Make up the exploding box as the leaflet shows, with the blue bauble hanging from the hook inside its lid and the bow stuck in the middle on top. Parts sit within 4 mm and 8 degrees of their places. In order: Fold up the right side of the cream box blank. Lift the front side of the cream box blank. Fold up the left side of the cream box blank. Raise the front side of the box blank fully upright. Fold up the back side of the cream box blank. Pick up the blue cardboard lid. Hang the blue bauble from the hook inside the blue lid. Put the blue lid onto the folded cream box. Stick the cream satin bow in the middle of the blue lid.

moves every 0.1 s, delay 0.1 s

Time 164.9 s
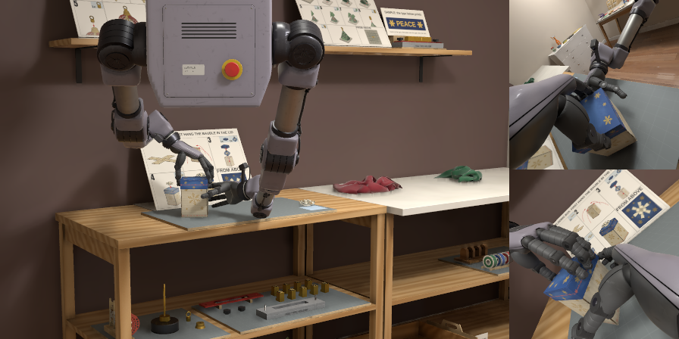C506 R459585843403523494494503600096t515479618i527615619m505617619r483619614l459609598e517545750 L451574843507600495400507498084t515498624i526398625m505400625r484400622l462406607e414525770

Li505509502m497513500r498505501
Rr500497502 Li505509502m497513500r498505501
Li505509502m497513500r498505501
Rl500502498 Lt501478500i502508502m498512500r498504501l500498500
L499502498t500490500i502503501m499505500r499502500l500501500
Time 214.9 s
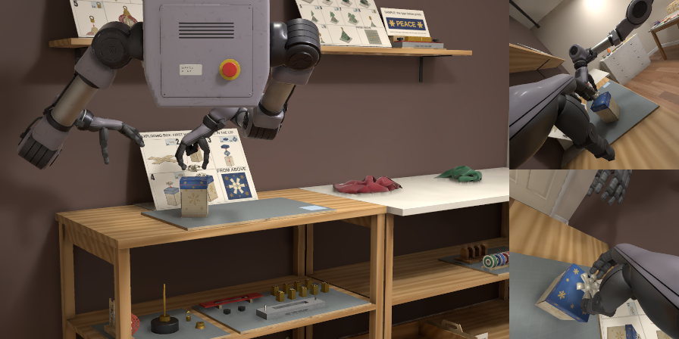C506 R451562844499599514400500497049t515514624i523579626m505576625r488543556l472540551e506523770 L401547811538591518418542462096t515512623i526394624m505394625r484394622l460399604e363536721

hold
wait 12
Rt500512499m499495499
hold
hold
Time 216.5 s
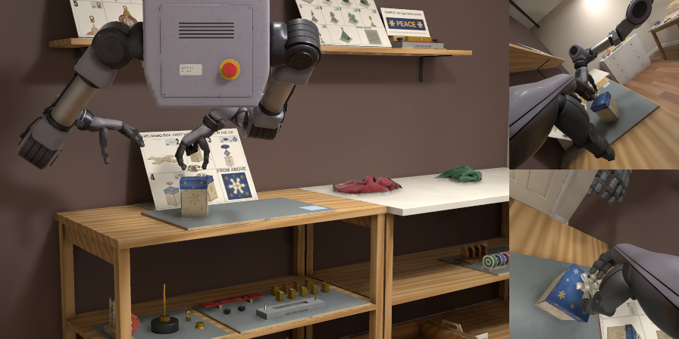C506 R451562844499599514400500497049t516513624i523579626m505576625r488543556l472540551e506523770 L401547811538591518418542462096t515512623i526394624m505394625r484394622l460399604e363536721

hold
hold
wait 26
R500509499500501499500
R501518498
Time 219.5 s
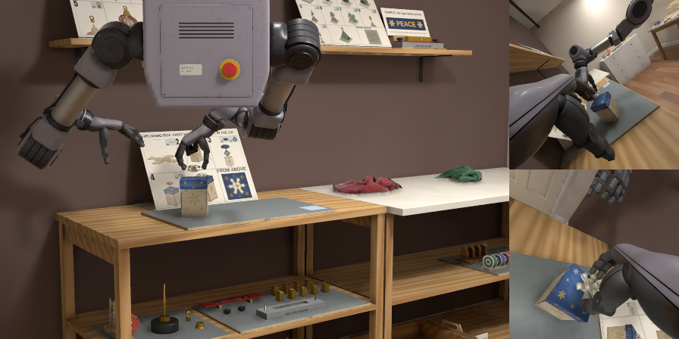C506 R451562845499599514400500497049t515513624i523579625m505576625r488543556l472540551e506523770 L401547811538591518418542462096t515512623i526394624m505394625r484394622l460399604e363536721

R501518497500501500500
R501512499
R500506500
hold
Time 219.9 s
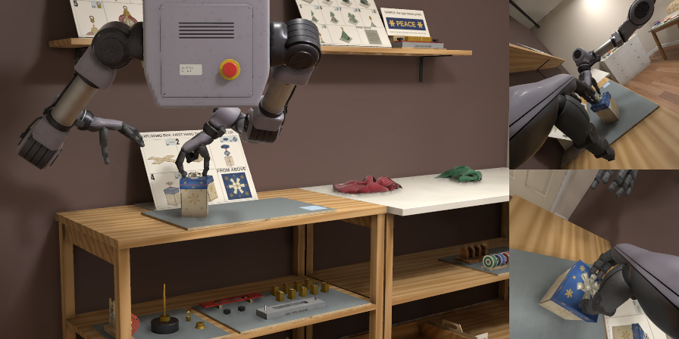C506 R452568844500599514400500498049t515513624i523579625m505576625r488543556l472540551e507525769 L401547811538591518418542462096t515512623i526394624m505394625r484394622l460399604e363536721

hold
hold
hold
hold
hold
hold
hold
hold
hold
hold
hold
hold
hold
hold
Rt502513499i500494500m499495499
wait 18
R501502499
R501499499
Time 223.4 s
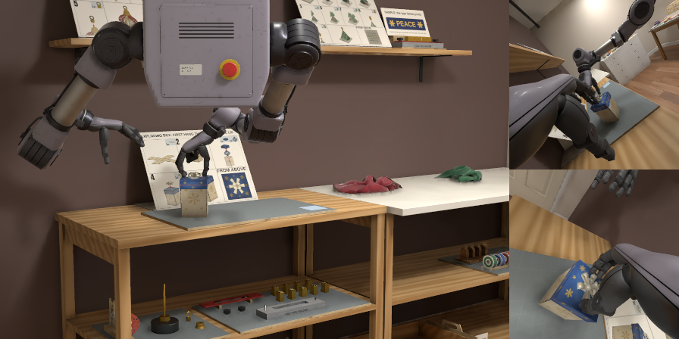C506 R452568844500599514400500498049t515513624i523579626m505576625r488543556l472540551e507525768 L401547811538591518418542462096t515512623i526394624m505394625r484394622l460399604e363536721

R500497499
R500496500
R500496501
hold
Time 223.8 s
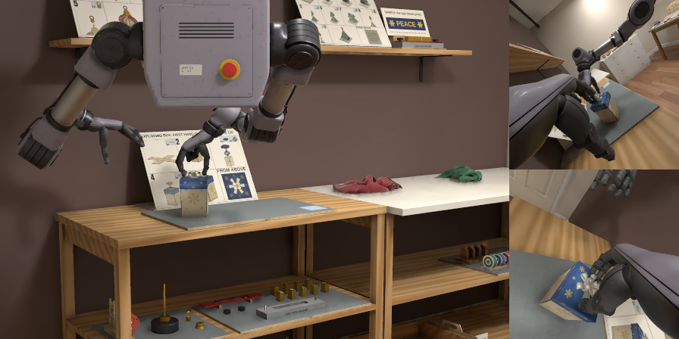C506 R452567844500599514400500498049t516514624i523579626m505577625r488543556l472540551e507525769 L401547811538591518418542462096t515512623i526394624m505394625r484394622l460399604e363536721

hold
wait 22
Rt500511499i500493499m499495499
hold
hold
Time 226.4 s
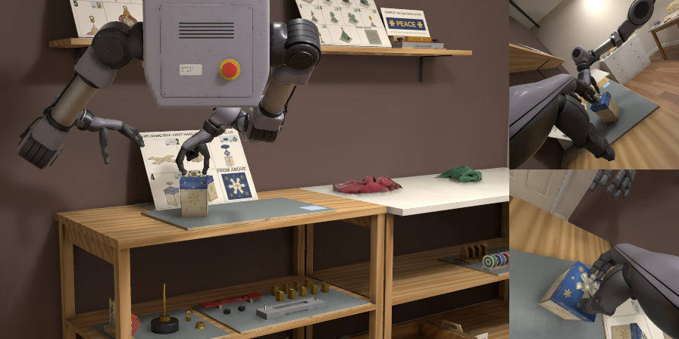C506 R452566844500599514400500498049t515514624i523579626m505577625r488543556l472540551e507525769 L401547811538591518418542462096t515512623i526394624m505394625r484394622l460399604e363536721

hold
hold
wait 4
R500494500
R500488499
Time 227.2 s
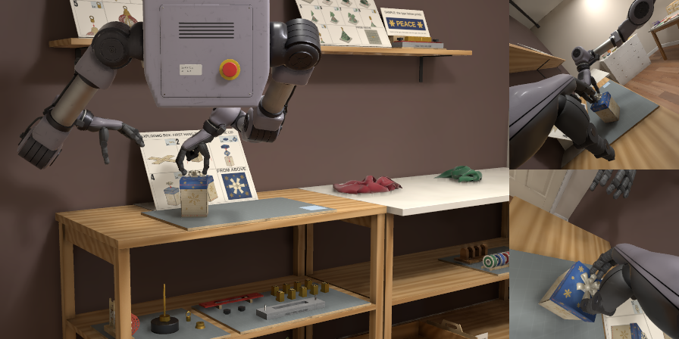C506 R452566844500599514400500498049t515513624i523579626m505577625r488543556l472540551e507525769 L401547811538591518418542462096t515512623i526394624m505394625r484394622l460399604e363536721

R500491500
hold
R500500500
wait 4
Rt502512499m499495499
hold
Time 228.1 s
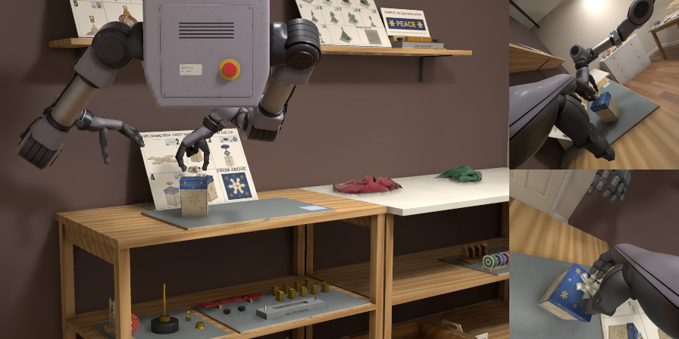C506 R452563844500599514400500498049t515513624i523579626m505577625r488543556l472540551e506524769 L401547811538591518418542462096t515512623i526394624m505394625r484394622l460399604e363536721

hold
hold
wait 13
Rt500512498i500493499
hold
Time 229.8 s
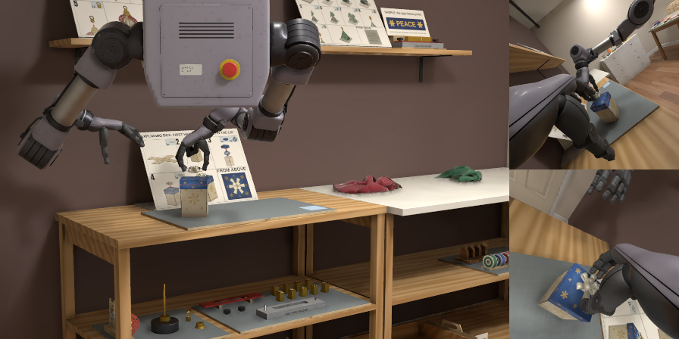C506 R452563844500599514400500498049t516514624i523579626m505577625r488543556l472540551e506524769 L401547811538591518418542462096t515512623i526394624m505394625r484394622l460399604e363536721

hold
hold
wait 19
Rt502512499i500494500m499494499
hold
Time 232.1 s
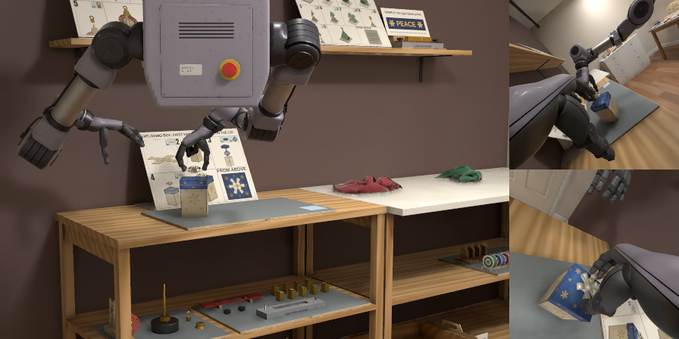C506 R452563844500599514400500498049t515514624i523579625m505577625r488543556l472540551e506524769 L401547811538591518418542462096t515512623i526394624m505394625r484394622l460399604e363536721

hold
hold
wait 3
Ri500493499m499495498
hold
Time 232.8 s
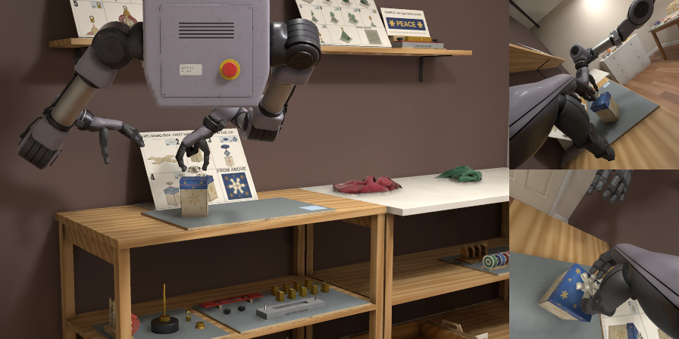C506 R452563844500599514400500498049t516514624i523579626m505577626r488543556l472540551e506524769 L401547811538591518418542462096t515512623i526394624m505394625r484394622l460399604e363536721

hold
hold
hold
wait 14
R500508500500501500500
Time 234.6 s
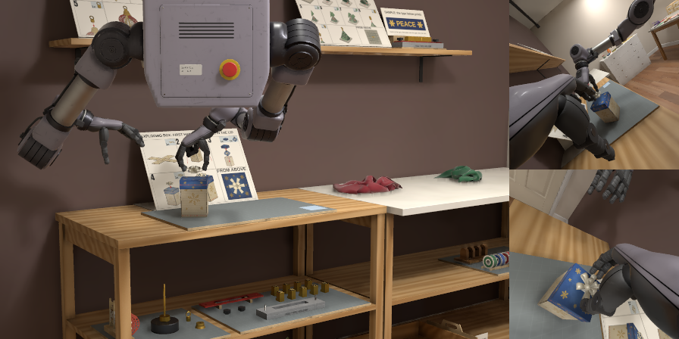C506 R452563844500599514400500498049t516513624i523579626m505576625r488543556l472540551e506524769 L401547811538591518418542462096t515512623i526394624m505394625r484394622l460399604e363536721

R500515500t500512499i501494499m499495499
R500515500
R500510501
R500505501
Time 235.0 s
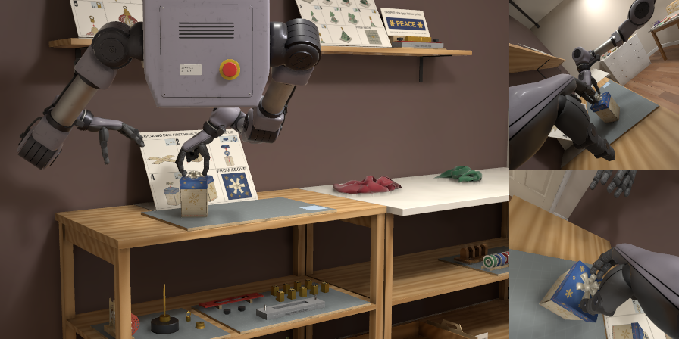C506 R452568844500599514400500499049t515513624i523579625m505576625r488543556l472540551e507525768 L401547811538591518418542462096t515512623i526394624m505394625r484394622l460399604e363536721

hold
hold
hold
hold
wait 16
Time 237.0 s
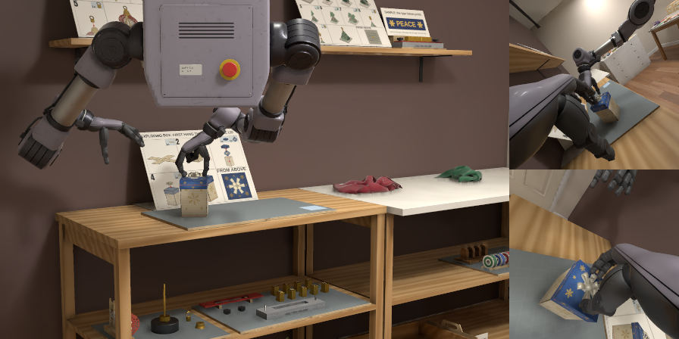C506 R452568844500599514400500499049t515513624i523579626m505577625r488543556l472540551e507525769 L401547811538591518418542462096t515512623i526394624m505394625r484394622l460399604e363536721

hold
hold
hold
hold
Rt502513499i500494500m499496500
hold
hold
Ri500493500m499495499
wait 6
R500502498
R500499499
R500497499
R500496500
R500497500
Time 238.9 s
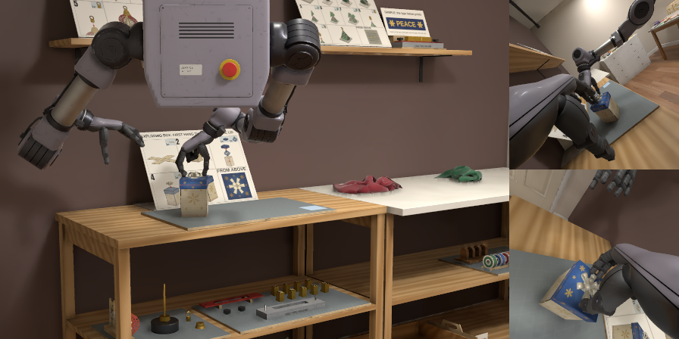C506 R452567844500599514400500499049t515514624i523579626m505577625r488543556l472540551e507525769 L401547811538591518418542462096t515512623i526394624m505394625r484394622l460399604e363536721

R500498500
hold
Rt501512499i500493499m499495499
hold
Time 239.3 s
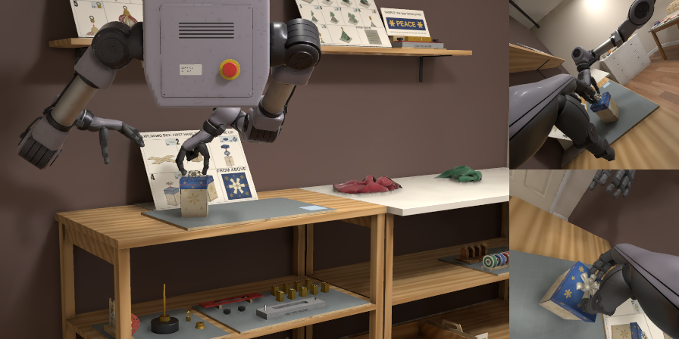C506 R452567844500599514400500499049t515514624i523579626m505577625r488543556l472540551e507525769 L401547811538591518418542462096t515512623i526394624m505394625r484394622l460399604e363536721

hold
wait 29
R500501500
R500502500
R500503500t500512498i501493499m499495499
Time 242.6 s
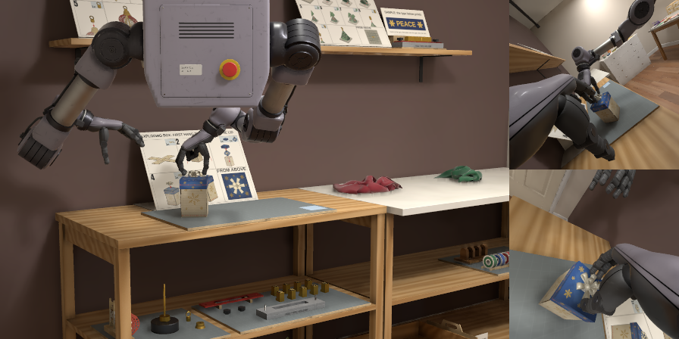C506 R452567844500599514400500499049t515514625i523579626m505577625r488543556l472540551e507525769 L401547811538591518418542462096t515512623i526394624m505394625r484394622l460399604e363536721

R500503500t500509499i501495499m499496499
Rt500503500i500498500m500499500
Rt501500500i500501500m500501500
Rt501499500
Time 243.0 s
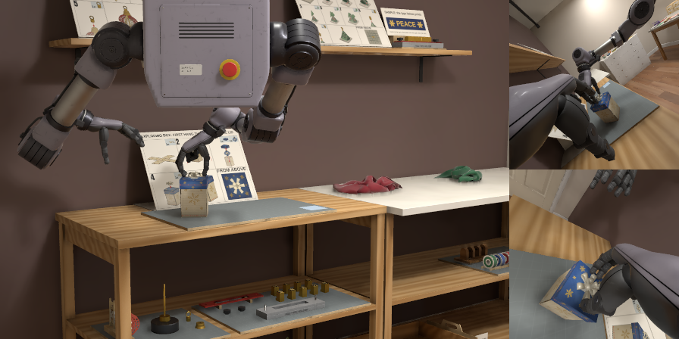C506 R452568844500599514400500499050t515513624i523579626m505577625r488543556l472540551e507525768 L401547811538591518418542462096t515512623i526394624m505394625r484394622l460399604e363536721

Ri500501500m500501500
Rt500499500i500501500m500501500
Rt500497500i500503500m500503500
Rt500493500i501507500m500509500r500499503l500499502
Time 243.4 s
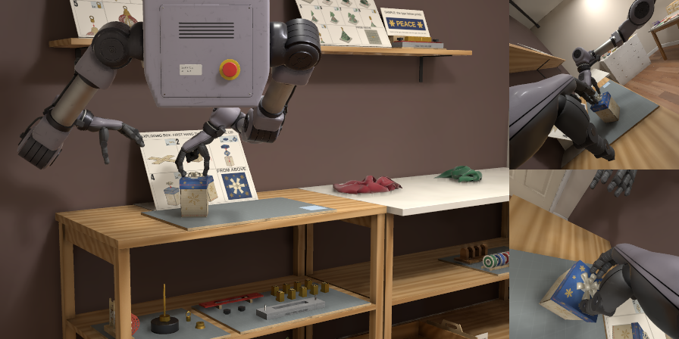C506 R452568844500599514400500499053t515512624i524581626m505578626r488543556l472540551e507525768 L401547811538591518418542462096t515512623i526394624m505394625r484394622l460399604e363536721

Rt500491500i501509500m500511500r500498506l501498505
Rt500494500r500497507l501498506
Rr500499506l500498505
Rr500500504l500499504
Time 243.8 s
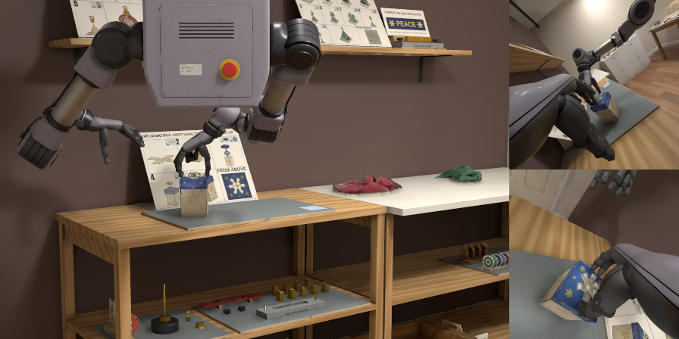C506 R452568844500599514400500499070t515504625i524589626m505589626r489540561l473538555e507525768 L401547811538591518418542462096t515512623i526394624m505394625r484394622l460399604e363536721

Rr500500503
Rl500500502
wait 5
R500499500
R500498500t500502500m500498500
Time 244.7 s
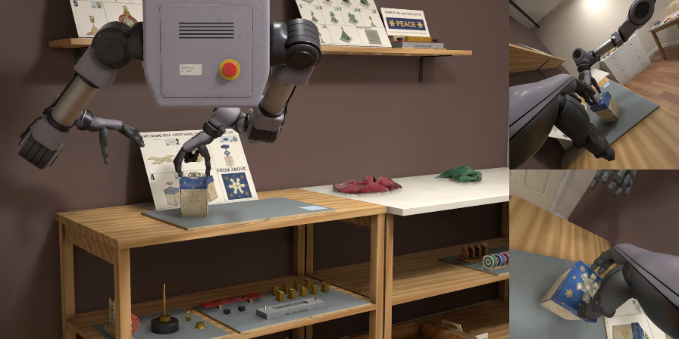C506 R452568844500599514400500499072t515503624i524590626m505590626r489540566l473537559e507525768 L401547811538591518418542462096t515512623i526394624m505394625r484394622l460399604e363536721

Rt500505500i500496500m500495500
Rt500508500i499493500m500492500
Rt500510500i499490500m500490500
Rt500511500i499489500m500490500
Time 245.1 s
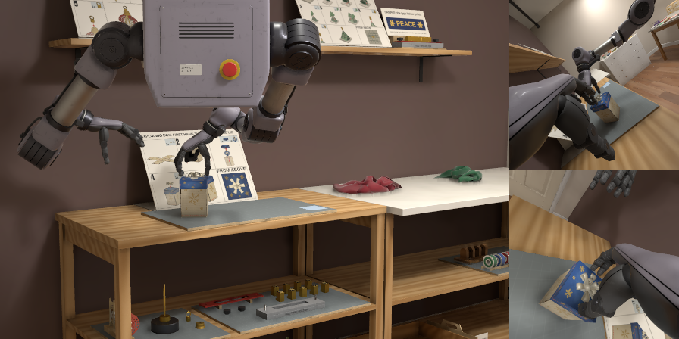C506 R452567844500599514400500499064t515507624i524587626m505585626r489540566l473537559e507525768 L401547811538591518418542462096t515512623i526394624m505394625r484394622l460399604e363536721

Rt500504500i500496500m500495500
Rt500498500m500496500
Rt500503499i500499499m500499499
Rt500509499i500496499m500497499r500501498l500500498
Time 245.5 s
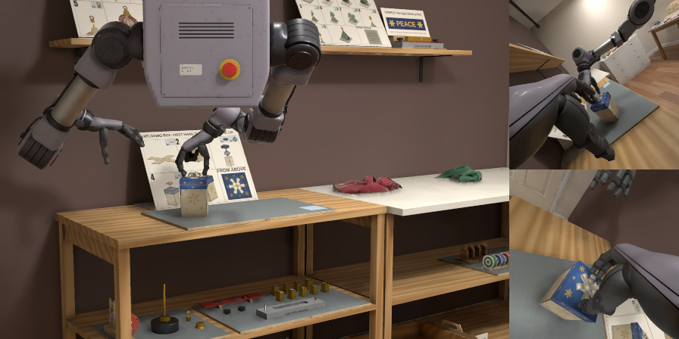C506 R452567844500599514400500499051t515512625i523580626m505577626r489540566l473537559e507525769 L401547811538591518418542462096t515512623i526394624m505394625r484394622l460399604e363536721

Rt501513498i500494499m500496498r500500497
Rt501511499l500500497
Rt501511499i499492500m500494499r500500497
Rt501508500i499493500m500496500r500500497l500500498
Rt500506500i499494500m500498501l500500498
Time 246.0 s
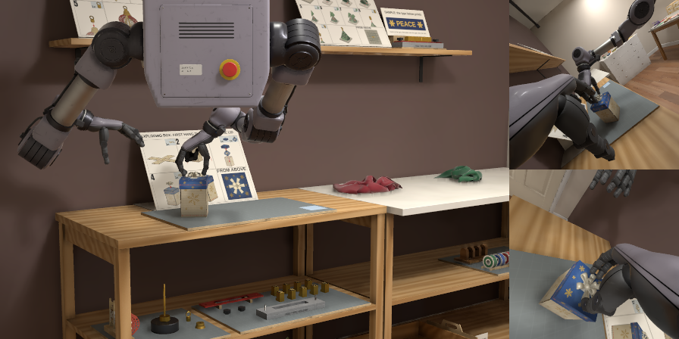C506 R452567844500599514400500499047t515515624i523579625m505576624r489540563l473537557e507525768 L401547811538591518418542462096t515512623i526394624m505394625r484394622l460399604e363536721

Rm500499500r500501498
hold
Rl500501499
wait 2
R500495500
